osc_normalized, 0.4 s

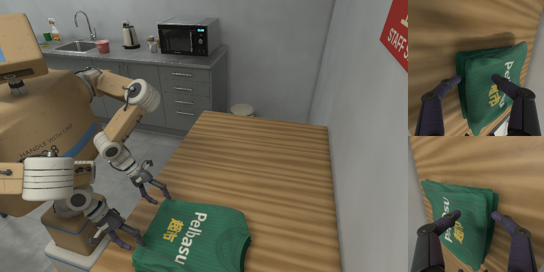R 368 -106 109, 59 2 -81, -81 -2 -59, 58, tips 0 -37 146, 0 37 146. L 363 92 108, 58 0 -81, 81 1 58, 58, tips 0 38 146, 0 -37 146. Base. Camera 756 -476 845, -28 78 -56, 95 32 -4

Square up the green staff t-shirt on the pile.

[-0.053, -0.048, 0.210, -0.010, 0.141, -0.025, 0.08, 0.000, 0.000, 0.000, 0.000, -0.007, 0.002, -0.051, 0.051, 0.215, -0.001, 0.128, -0.001, 0.07, 0.000, 0.000, 0.000, 0.000, 0.000, 0.000, 0.000, 0.000, 0.000]
